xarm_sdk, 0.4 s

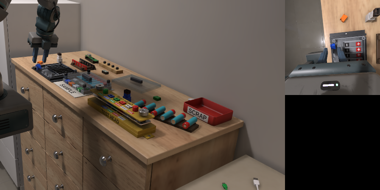R 408 328 957, -5 34 -94, 99 -7 -8, 32. Base. Camera -175 -922 1336, 65 67 -36, 74 -67 7
arm.set_servo_cartesian([407.6, 328.1, 957.3, -175.2, -19.7, 84.4])
arm.set_gripper_position(247)
base.move(0.0, 0.0, 0.0)

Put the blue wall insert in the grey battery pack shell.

arm.set_servo_cartesian([409.4, 340.6, 960.1, -179.8, -1.8, 86.3])
base.move(-0.1, 0.0, 0.0)
